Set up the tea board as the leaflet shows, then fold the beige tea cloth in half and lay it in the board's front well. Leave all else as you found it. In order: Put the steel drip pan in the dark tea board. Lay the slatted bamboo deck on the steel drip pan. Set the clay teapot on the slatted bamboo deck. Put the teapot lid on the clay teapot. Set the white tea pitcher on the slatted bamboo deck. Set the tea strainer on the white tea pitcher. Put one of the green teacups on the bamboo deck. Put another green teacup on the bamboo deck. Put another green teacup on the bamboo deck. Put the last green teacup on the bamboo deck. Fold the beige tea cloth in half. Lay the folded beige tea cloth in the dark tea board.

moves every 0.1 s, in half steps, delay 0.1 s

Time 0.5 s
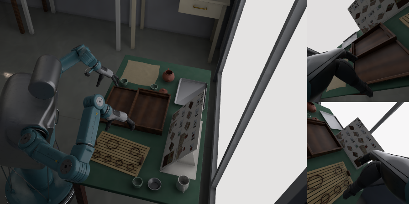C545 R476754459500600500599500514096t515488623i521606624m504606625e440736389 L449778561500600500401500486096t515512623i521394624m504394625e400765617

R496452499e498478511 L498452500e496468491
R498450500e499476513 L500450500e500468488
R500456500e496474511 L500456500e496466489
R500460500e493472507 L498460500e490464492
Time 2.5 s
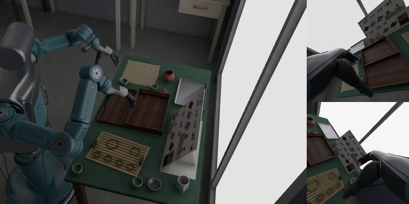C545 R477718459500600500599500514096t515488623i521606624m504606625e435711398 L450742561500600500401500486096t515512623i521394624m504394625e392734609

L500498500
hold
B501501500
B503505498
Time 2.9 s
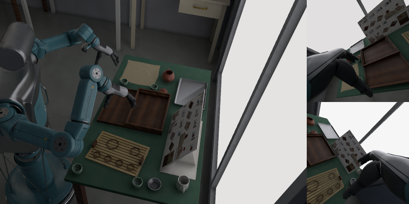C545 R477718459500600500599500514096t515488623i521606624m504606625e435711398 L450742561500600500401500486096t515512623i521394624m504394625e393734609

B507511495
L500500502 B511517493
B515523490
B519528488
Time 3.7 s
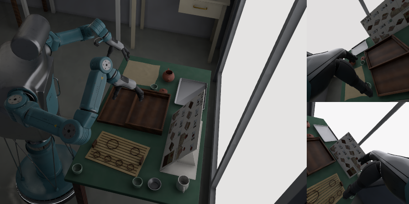C545 R489718476500600500600500506096t515488623i521606624m504606625e441711417 L470741580500600500400500494096t515512623i521394624m504394625e414734630

B534550478
B535552477
B537555476
B538556476
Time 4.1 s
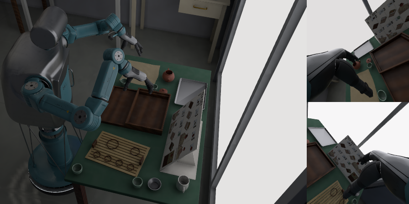C545 R501718491500600500600500499096t515488623i521606624m504606625e449711435 L490741596500600500400500501096t515512623i521394624m504394625e437734650

B538557476
B538557475
B539557475
B538556476
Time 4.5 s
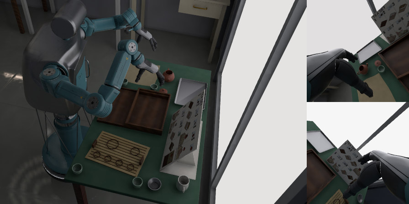C545 R513718505500600500600500492096t515488623i521606624m504606625e459711454 L509742610500600500400500508096t515512623i521394624m504394625e464734669

B536554477
B534551478
B533548479
B530545480
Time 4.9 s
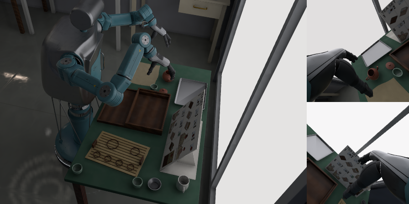C545 R527718517500600500599500485096t515488623i521606624m504606625e469711471 L530742623500600500401500515096t515512623i521394624m504394625e489734685

B527541482
B524536484
B521531487
B517525489
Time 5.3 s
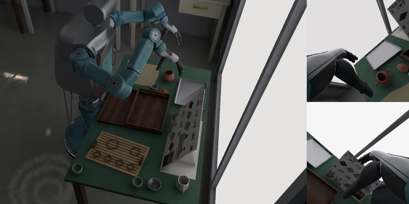C545 R538718527500600500598500480096t515488623i521606624m504606625e477711483 L547742632500600500402500521096t515512623i521394624m504394625e508734695

B513520491
B509514494
B505508497
hold
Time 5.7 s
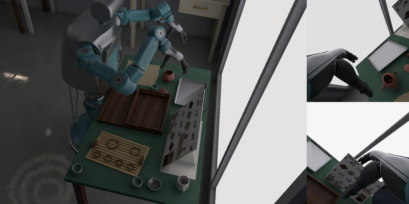C545 R541718529500600500598500478096t515488623i521606624m504606625e480711487 L552742635500600500402500522096t515512623i521394624m504394625e516734699

hold
R507520507t500501501i500499501m500498500e498502498 L511518494t500499500i500501500m500502500e497500505
R520542516t500507501i500493501m500493500e500504498 L526542488500502500500t500493501i500507501m500507500e493502507
R532568526500498500500t500509501i500493501m500488500e507520505 L541564483t500491501i500508501m500512500e495516503
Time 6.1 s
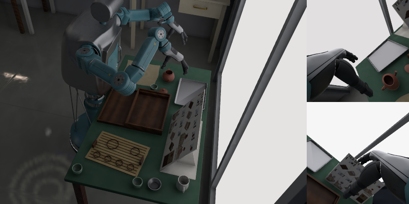C545 R543722530500600500598500478096t515491624i521603625m504604625e480712487 L554746633500600500403500523096t515510624i521397625m504396625e515734700

R539584533t500508501i500493501m500495500 L551580479500502500500t500492501i500507501m500505500
R542594536500496500500t500505500i500495500m500495500 L556590476500504500500t500495500i500505500m500505500
R542594536t500510501i500494501 L558592474500504498500t500490501i500506501
R542594536500496500500t500501500i500500499m500498500 L558590474500504498500t500499500i500501500m500502500
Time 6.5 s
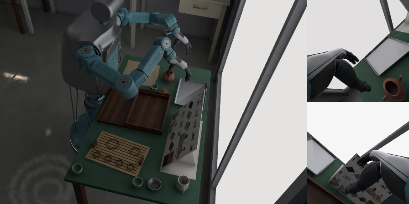C545 R552741538499600500598501480079t515500625i521594626m504595625e484721491 L566764628499600501403499525079t515500625i521406626m504405625e515742697

R542594536i500500499m500499500 L556590474502504498500m500501500
R544596536500498498500 L556592474502504498500
R544596536500496498500e519538533 L558592474500504498500
R542594536 L558592476500504498500
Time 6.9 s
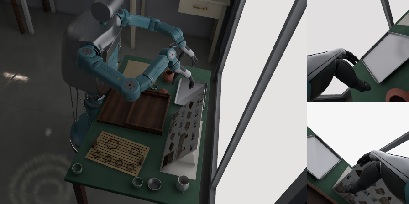C545 R561762546499600499599501483079t515500624i521594625m504595625e488730498 L578784622499600502404499528080t515501624i521405626m504406625e516749689

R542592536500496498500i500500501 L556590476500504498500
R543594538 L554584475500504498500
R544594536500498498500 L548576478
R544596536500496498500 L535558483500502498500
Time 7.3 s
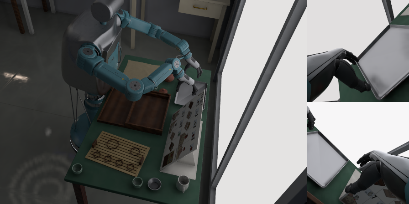C545 R570783554499600499599501485080t515499624i521594626m504594625e492739508 L590802617500600502405499530080t515501624i521405626m504406625e517755678

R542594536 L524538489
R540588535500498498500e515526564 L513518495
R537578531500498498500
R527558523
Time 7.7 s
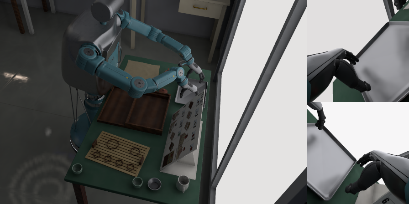C545 R580803562499600498599501487080t515499624i521594626m504594625e496746522 L593807616500600502405500531080t515501624i521405626m504406625e518756674

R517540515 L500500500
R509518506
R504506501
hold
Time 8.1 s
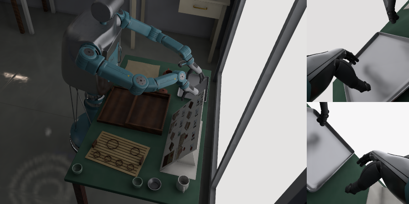C545 R581807563500600499599500487080t515499624i521594626m504594625e496747527 L593807616500600502405500531080t515501624i521405626m504406625e518756674

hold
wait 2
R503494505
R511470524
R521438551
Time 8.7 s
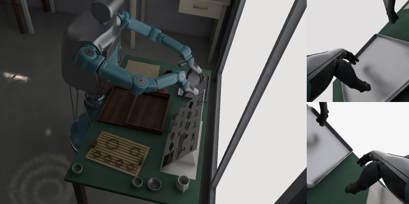C545 R582806564500600499599500487080t515499624i521594626m504594625e497746529 L593807616500600502405500531080t515501624i521405626m504406625e518756674

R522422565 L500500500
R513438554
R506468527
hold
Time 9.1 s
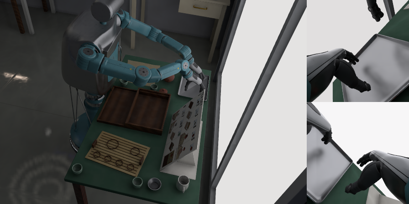C545 R586792575500600499599500487080t515499624i521594626m504594625e500739539 L593807616500600502405500531080t515501624i521405626m504406625e518756674

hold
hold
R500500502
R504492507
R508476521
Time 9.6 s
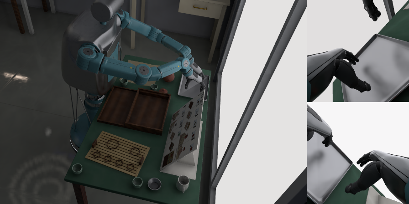C545 R586792576500600499599500487080t515499624i521594626m504594625e500739540 L593807616500600502405500531080t515501624i521405626m504406625e518756674

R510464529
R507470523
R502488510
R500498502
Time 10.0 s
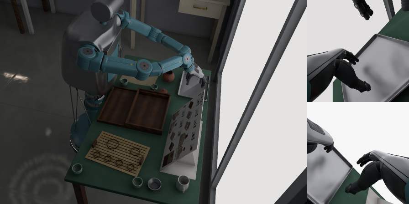C545 R587786581500600499599500487080t515499624i521594626m504594625e501735545 L593807616500600502405500531080t515501624i521405626m504406625e518756674

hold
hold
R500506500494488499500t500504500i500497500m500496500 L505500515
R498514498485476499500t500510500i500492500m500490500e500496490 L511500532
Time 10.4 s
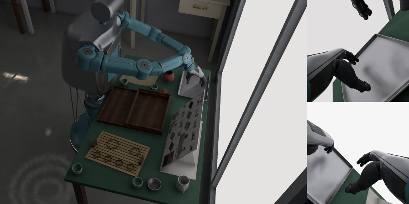C545 R587786581500600497600499491078t515500624i521593626m504594625e501735545 L594807617500600502405500531080t515501624i521405626m504406625e518756675

R495520497479464498500t500504500i500499500m500499500e502492481 L520500555
R495524495473454497500t501518500i500490500m500494500e500496480 L524500568
R493526495471450496500t500502500i500498500 L524500568
R493524497471448496500t500501500 L521500561
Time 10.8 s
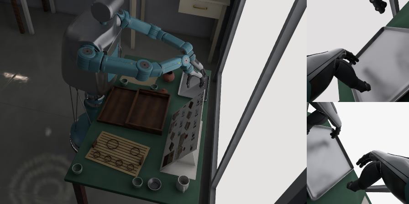C545 R586792579508597476596499527058t516512625i521585626m504585625e501735541 L599807632500600502405500531080t515501624i521405626m504406625e517754681

R493524497471448496500i500500499 L515500544
R493524495469448496500 L510500531
R491524496469448498500 L505500513
R491524496471448498500 L501500506
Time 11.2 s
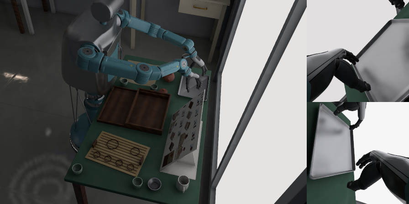C545 R585796578521590462581506558060t516510625i521585625m504584625e501737538 L601807637500600502405500531080t515501624i521405626m504406625e516754683

R491526496471448496500
R491526494471448496500
R493524493471452498500
R493524493475458497500
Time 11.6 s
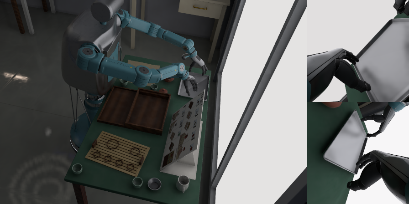C545 R584801576539580455555520581060t516510625i521585625m504584625e500739534 L601807637500600502405500531080t515501624i521405626m504406625e516754683

R495520495481468498500
R495514495487478499500
hold
R500502500
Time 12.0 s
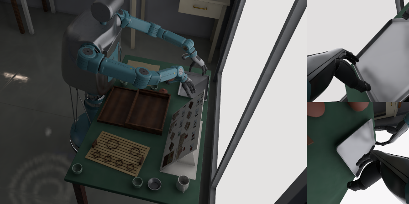C545 R584804575548575454540527587060t516510625i521585625m504584625e500740532 L601807637500600502405500531080t515501624i521405626m504406625e516754683

hold
hold
R497516496 L498516500
R496530493 L498530502
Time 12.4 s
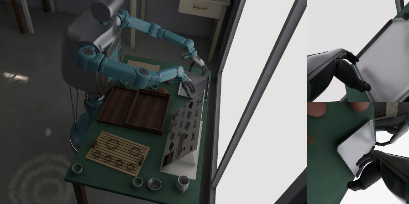C545 R584805575548575454540527587060t516510625i521585625m504584625e499740533 L601808637500600502405500531080t515501624i521405626m504406625e516754683

R496538491 L499538504
R498534490 L499536504
R496524489 L500524510
R497510484 L503510516
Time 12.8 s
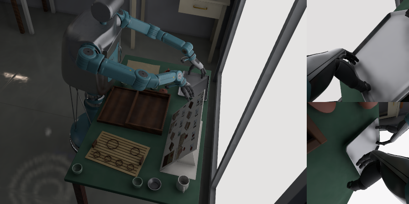C545 R583812573548575454541527587060t516510625i521585625m504584625e498744533 L601815639501600502405500531080t515501624i521405626m504406625e515756682

R496504480 L504504520
R496504480 L504504520
R496504480 L504504522t499500500
R498504478498500502500i501496501 L505504525m498500500
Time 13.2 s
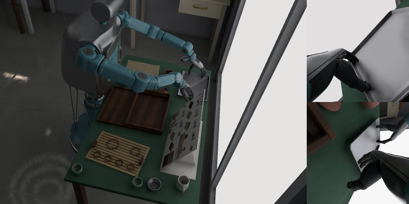C545 R582812571549575455540526588064t516510625i521589625m504588625e498744529 L601815641501600501405500532080t518501625i521405626m507406625e515756683

R498506480i501494501 Lt496500500
Ri501491501m500493500 Lt494500500
Ri501489501m500491500 Lt492500500
Ri501488501m500490500 Lt491501499
Ri501487501m501489499 Lt490501499m495500501
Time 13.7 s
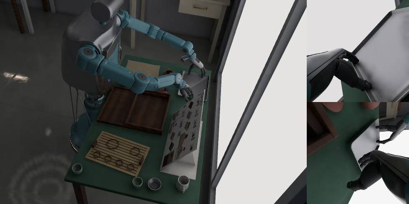C545 R582812570549576457539525588065t516509625i521590626m504589626e498744528 L601815641500600500405500532080t520500625i521405626m508406625e515756683

Ri501486500m501489499 Lt492500500m494501501
Ri501485500m501488499 Lt495494500i500504500m496502500
Ri501484499m500488498 Lt496490501i500506501m496504500
Ri501484499m500487498 Lt496488501i500507501
R500502482i501484499 L504502522t495495500i500503500m496503500
R500482480i501484499m501488498 L504482522t495499500i500499500m496502500
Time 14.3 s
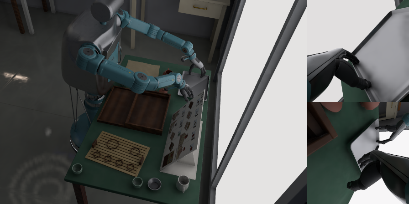C545 R582812571549576457539525589062t516509625i522588625m504586625e498744528 L601815641500600500406500533070t520494626i521412626m508406625e515756683

R500458480i500483499m501488498e505468476 L502456520t495502499
R498428478m500488498 L502424518t495504499i500497499m495501500
R490414473i499483499m500488498 L495410515i500498499
R468422462i499482499 L472420504t495504500i500497500e496470540
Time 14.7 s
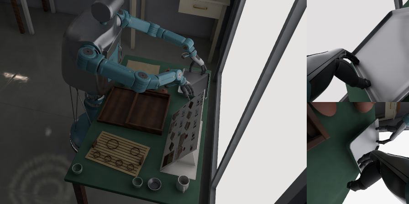C545 R581798570549576457539525589061t516509625i522587625m504585625e499736522 L600802641500600500406500533072t521494625i521409626m509407625e515752687

R442444449 L447440489t495504500i500498500
R422470439i498482499m500489499 L428466478
R413490434i498481499 L419486474i500499500m495499500
R411500433e454490416 L417496474504496501500t494504499
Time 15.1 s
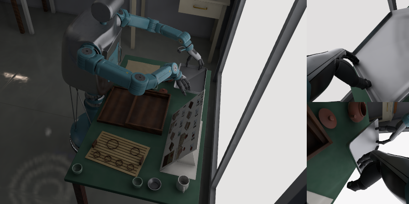C545 R568790564549576457538525589061t516509625i522586625m504584625e493732504 L587793634501600500406500533073t521495625i521408626m509407625e512751695

R409502433495506503500i499481498e451490422 L417498472
R409502433e446494427 L417500472
R409506433i499480498e440498429 L416500470
R412504428m501489499e435496432 L418500468
